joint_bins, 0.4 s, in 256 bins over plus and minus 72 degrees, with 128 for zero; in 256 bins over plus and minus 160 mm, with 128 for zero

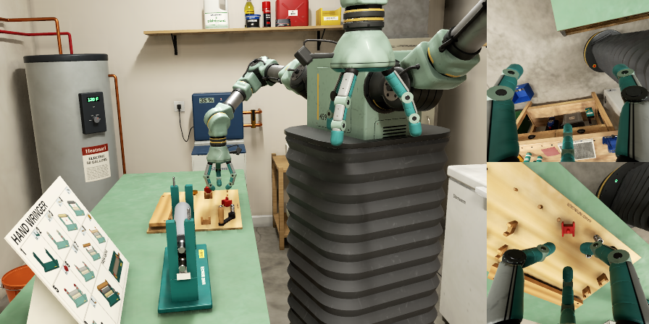R joints 35 98 -72 120 -121 65 113, 251 -507 94, 0 0 -100, 25 97 0, 45, tips 0 -31 147, 26 15 146, -26 15 146. L joints 4 125 6 118 -84 99 -94, 317 411 427, 0 0 -100, 0 -100 0, 142, tips 0 82 147, 71 -41 147, -71 -41 147. Torso joints 503. Base. Camera 747 994 539, -36 -91 -22, -93 37 -3

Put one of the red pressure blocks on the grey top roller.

127 128 127 128 128 125 129 81 128 128 128 128 128 128 128 128 128 128 128 128 128 128 128 128 255 128 128 128 128 128 128 128 128 128 128 128 128 128
